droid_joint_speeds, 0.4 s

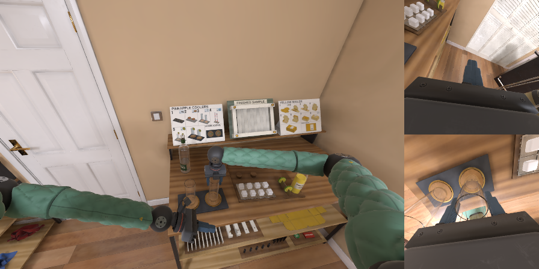R joints 64 52 -81 119 70 -87 75, 643 -207 163, 0 0 -100, -15 -99 0, 60. L joints 77 36 -118 130 -76 2 -28, 406 -123 192, -23 -91 -35, -94 12 31, 0. Torso joints 859. Base. Camera 153 -22 801, 83 -19 -52, -22 -97 0

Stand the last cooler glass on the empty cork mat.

[-0.01, 0.00, 0.00, -0.01, 0.00, 0.01, -0.01, 0.30, 0.00, 0.00, 0.01, 0.00, 0.00, 0.00, 0.00, 1.00, 0.000, 0.000, 0.000, 0.000]
